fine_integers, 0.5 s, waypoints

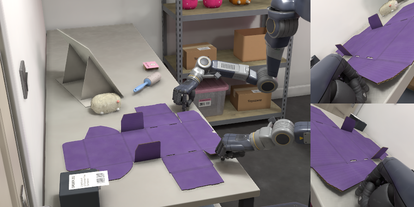R 485 -229 11, 25 32 -91, 72 57 40, 0, tips 21 44 80, 17 47 124, 6 43 74, -10 40 66, -23 39 59. L 442 173 11, 31 -27 -91, -81 42 -40, 0, tips 21 -44 80, 17 -47 124, 6 -43 75, -10 -40 66, -22 -39 60. Base. Camera 873 1368 792, -15 -90 -41, -98 18 -3
48474,-22886,1073,12664,27016,6261,0,2077,4409,8019,1740,4694,12425,631,4331,7443,-976,4044,6631,-2253,3909,5945,44241,17344,1070,-15042,25401,-6075,0,2113,-4387,8029,1728,-4732,12435,604,-4343,7470,-1002,-3978,6634,-2216,-3895,5960,0,0,0

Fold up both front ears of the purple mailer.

48481,-22182,971,13642,27048,11383,0,2073,4421,8018,1737,4708,12458,633,4330,7436,-974,4045,6622,-2252,3909,5938,44401,16616,842,-15881,24928,-11331,0,2110,-4395,8023,1627,-5156,12549,596,-4283,7447,-1012,-3950,6675,-2215,-3895,5952,3,-8,1
